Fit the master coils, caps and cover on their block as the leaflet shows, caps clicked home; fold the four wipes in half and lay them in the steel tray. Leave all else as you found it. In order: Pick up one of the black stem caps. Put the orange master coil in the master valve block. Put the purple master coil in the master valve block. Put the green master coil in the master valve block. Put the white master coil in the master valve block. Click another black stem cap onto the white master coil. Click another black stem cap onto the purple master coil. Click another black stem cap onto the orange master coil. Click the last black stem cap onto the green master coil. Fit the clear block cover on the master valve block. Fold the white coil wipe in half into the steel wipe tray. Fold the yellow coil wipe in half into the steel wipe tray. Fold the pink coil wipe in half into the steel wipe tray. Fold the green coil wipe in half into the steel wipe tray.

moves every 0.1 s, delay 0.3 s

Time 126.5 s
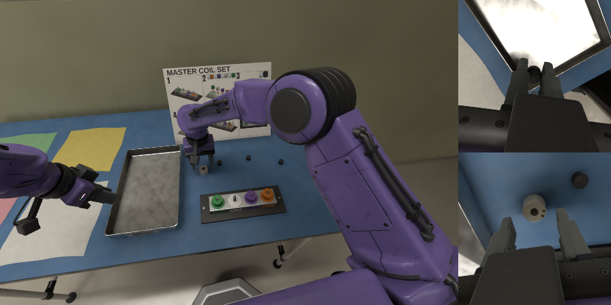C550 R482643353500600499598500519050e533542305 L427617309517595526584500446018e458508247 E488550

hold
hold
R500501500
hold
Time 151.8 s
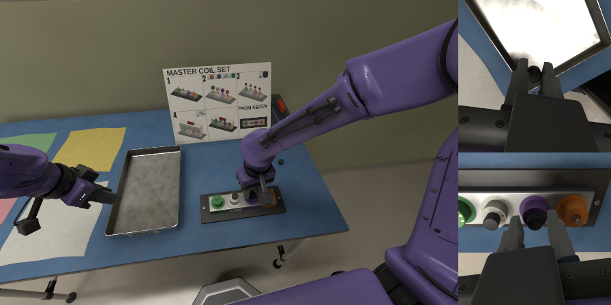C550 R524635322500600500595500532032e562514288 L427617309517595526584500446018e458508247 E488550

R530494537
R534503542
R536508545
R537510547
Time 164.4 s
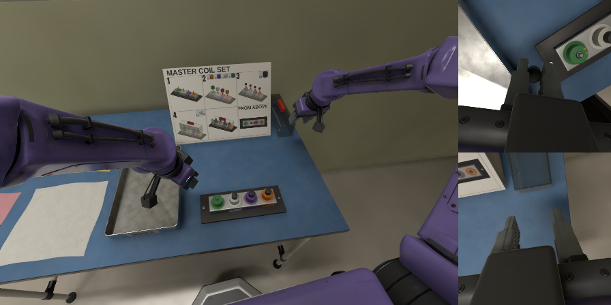C550 R570619391494590542599500515043e591526296 L480623323517595526582501443018e457510252 E488550

R492501542506500501500 L524510493e505504507
R490501542506500501500 L519511494e504505508
R489501543506500501500 L515513494e503505510
R488501541506500501500 L513513495e503505510
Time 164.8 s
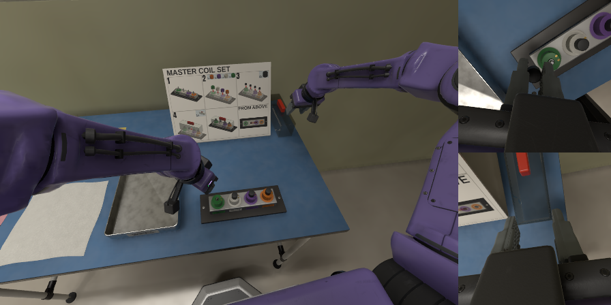C550 R570619405493588548599500514043e589533304 L491624321517595526582501443018e460511252 E488550

R490501535505500501500 L510511496e502505509
R492501526504500501500 L507509497
R495501516 L504505498
R496500507
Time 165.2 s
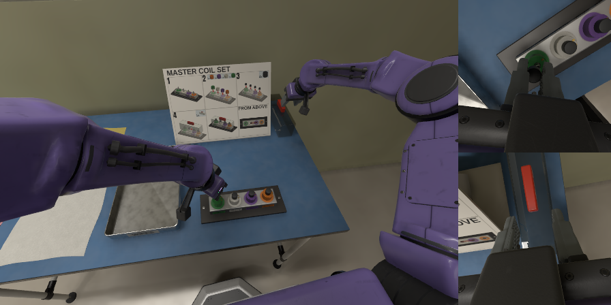C550 R567619418492585553599500514043e585542311 L496629319517595526582501443018e462513255 E488550

hold
hold
hold
hold
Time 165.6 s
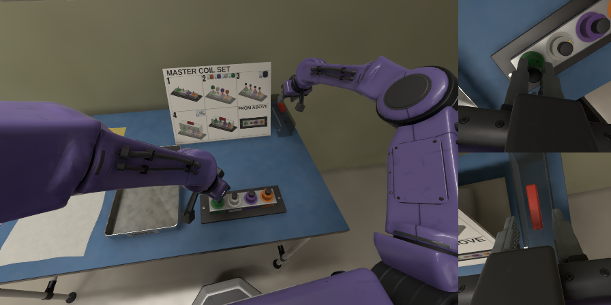C550 R565620424492583555599500514043e583547315 L498630319517595526582501443018e463514257 E488550

hold
hold
R499499500
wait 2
Le495500502
Le489500506
Le483501509
Le479502511
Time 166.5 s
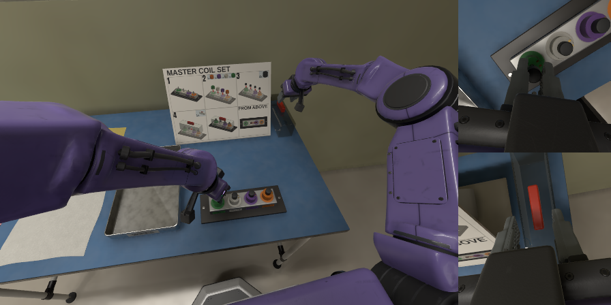C550 R565619424492583555599500514043e582547315 L498630319517595526582501443018e463514257 E488550

Le478503512
Le477504513
Le475505514
Le474506514
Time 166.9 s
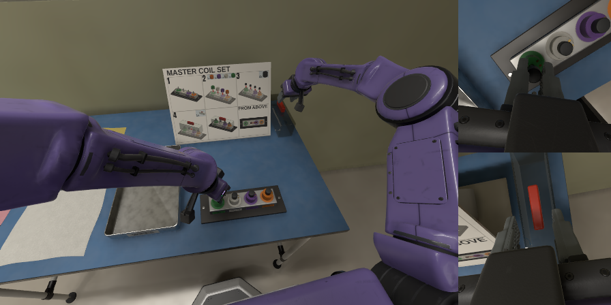C550 R565619424492583555599500514043e582547315 L498630318517595526582501443018e458514259 E488550

L500500500e472509515
L500501500e476509514
L500503500
L499505500
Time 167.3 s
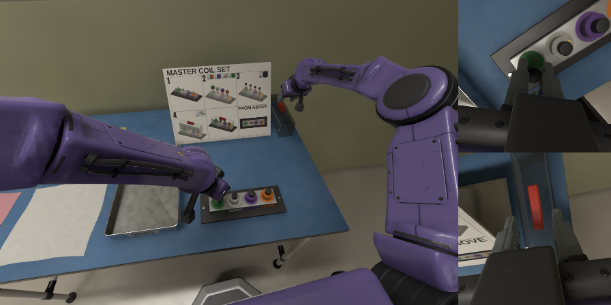C550 R565619424492583555599500514043e582547315 L498630319517595526582501443018e450515264 E488550

L499507500
L499509499
L499509499
L500509499
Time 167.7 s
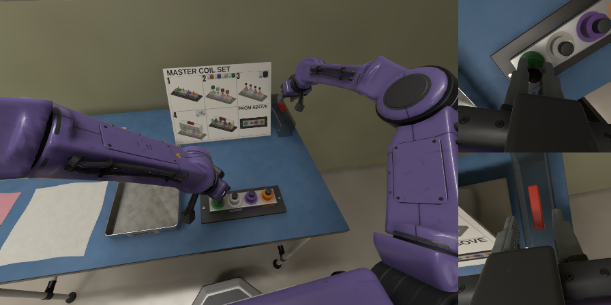C550 R565619424492583555599500514043e583547315 L498631319517595526582500443018e444518267 E488550

L500508500
L500507500
L500506500
L500506500
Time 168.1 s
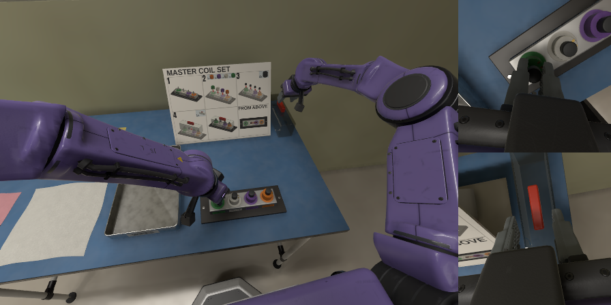C550 R565620424492583555599500514043e582547315 L498634318517595526582501443018e446519268 E488550

L500506500
L500506500
L499506500
hold
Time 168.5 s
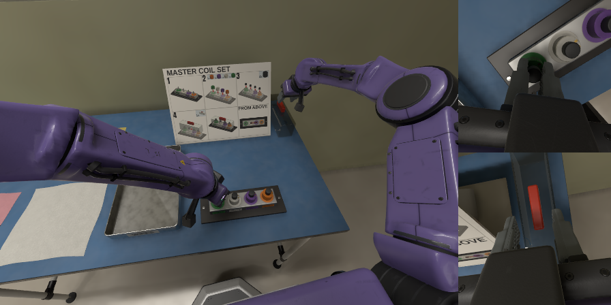C550 R565620424492583555599500514043e582547315 L498636318517595526582501443018e448519269 E488550

hold
hold
L500504499
L500503499
L500501499
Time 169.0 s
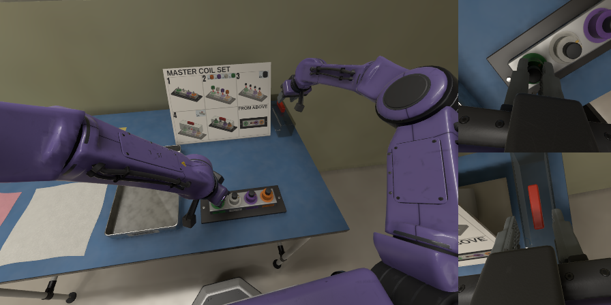C550 R565619424492583555599500514043e582547315 L498637319517595527582501443018e449519270 E488550

L500499499
L500498500
hold
L500497500
hold
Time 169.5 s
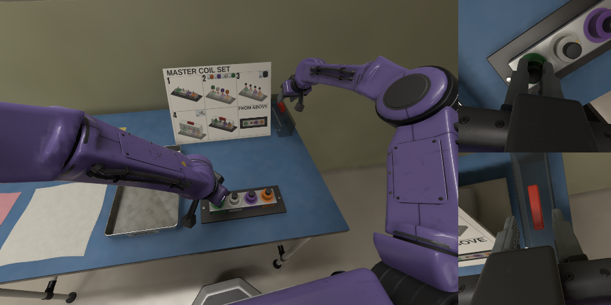C550 R565620424492583555599500514043e582547315 L498637318517595526582501443018e449519269 E488550

hold
L500497499500500499514
hold
hold
hold
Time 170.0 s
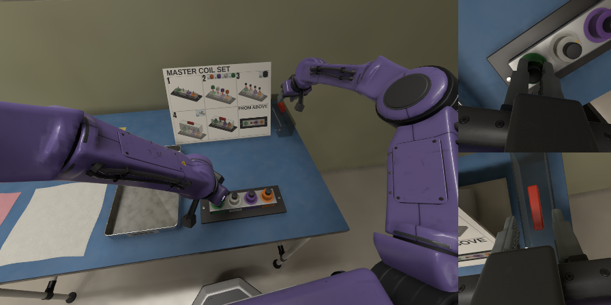C550 R565619424492583555599500514043e582547315 L498637318517595526582501443018e449519269 E488550

hold
hold
R500502501 L500496500
R499504502 L500491500
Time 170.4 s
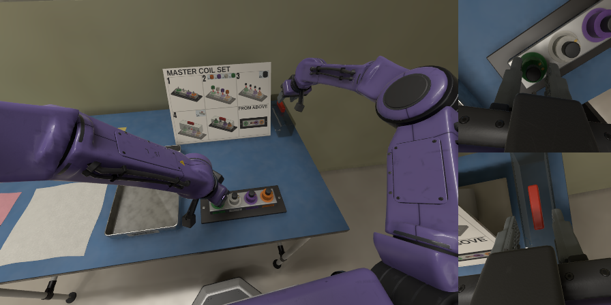C550 R565619424492583555599500514043e582547315 L498636318518595526582500443032e448519269 E488550

R499507505 L498483501
R498510507 L495478502
R499512508 L486473506
R499512508 L476472510
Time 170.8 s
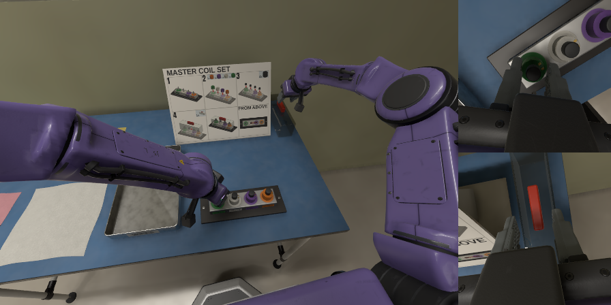C550 R565620424492583555599500514043e582548315 L498635318518595526582500443032e447519269 E488550

R498512508 L465473512
R498512508 L457476513499502501504
R498511507 L451481510497507504500e446511492
R499510507501500500497 L447486507494512507504
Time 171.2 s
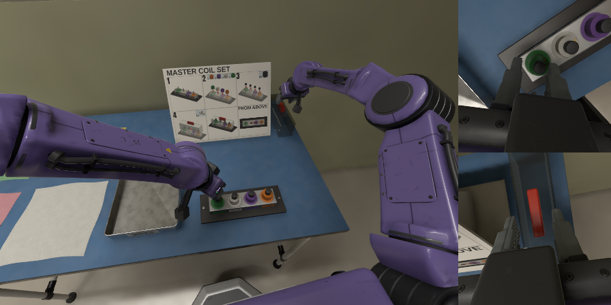C550 R565624427492583555599500514043e580552317 L494627320518595526582500443032e438517265 E488550

R499508506 L443490504492516509500
R499508505500500500494 L440493503492518509504
R499507504 L438494501492519510500
R499506504 L437495501492519510504e466517491
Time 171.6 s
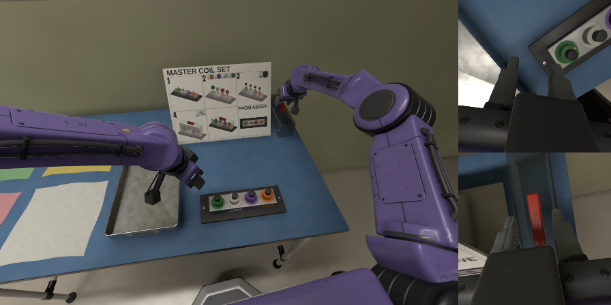C550 R564627429492583555599500514043e579557319 L479620324516596523579501438040e421519262 E488550

R499506504 L436494501491518510500e471516491
R500506504501500500497 L437494502491518510500
R500505504 L447495501493515508500
R500504503 L460497501494512507500
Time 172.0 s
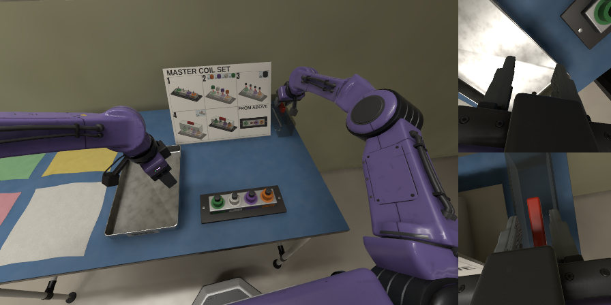C550 R564630431492583555599500514037e578560321 L459617324510599511564502423048e407525259 E488550

L476498500
L488499500498503503503
hold
hold
